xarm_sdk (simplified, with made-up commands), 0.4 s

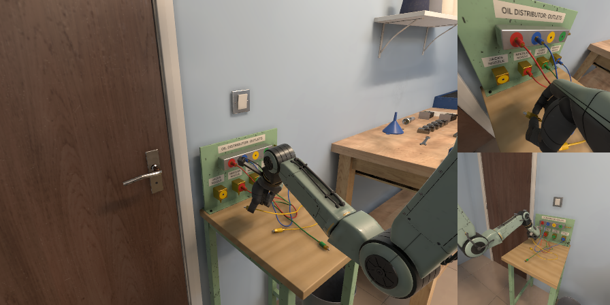R 527 393 62, -13 38 -92, 97 -12 -19, 0, tips 22 44 128, 24 70 131, 8 54 76, -13 51 67. Base. Camera -248 296 546, 92 20 -33, 20 -98 -4
arm.set_servo_cartesian([527.2, 392.6, 61.6, -168.5, -20.9, 78.7])
arm.set_gripper_position(0)
arm.move_thumb(22.1, 43.9, 128.4)
arm.move_index(24.2, 69.8, 130.9)
arm.move_middle(8.2, 54.4, 75.9)
arm.move_ring(-13.5, 51.3, 67.4)
base.move(0.0, 0.0, 0.0)

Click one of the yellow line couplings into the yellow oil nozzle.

arm.set_servo_cartesian([547.1, 440.0, 65.5, -166.3, -20.7, 51.0])
arm.move_thumb(23.6, 54.7, 123.3)
arm.move_index(26.7, 59.1, 125.3)
arm.move_middle(8.2, 54.5, 75.9)
arm.move_ring(-13.4, 50.8, 67.7)
base.move(-0.1, 0.0, 0.0)
